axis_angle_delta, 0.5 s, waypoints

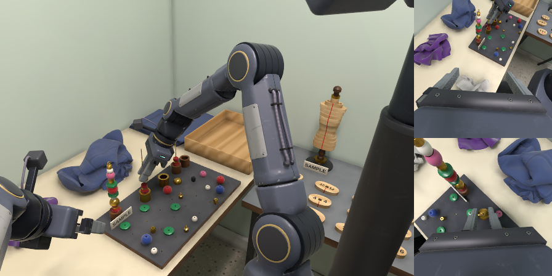R 514 -374 889, 39 32 -86, 64 -77 0, 25. L 442 -31 1027, 18 -63 -76, -96 -27 0, 110. Camera 35 284 1489, 33 -80 -51, -91 -40 3

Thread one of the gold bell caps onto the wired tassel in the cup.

right position: 0.0 0.0 -1.9; rotation: -0.55 0.83 -0.11 0.5; gripper: 4.0
left position: 0.0 0.0 0.0
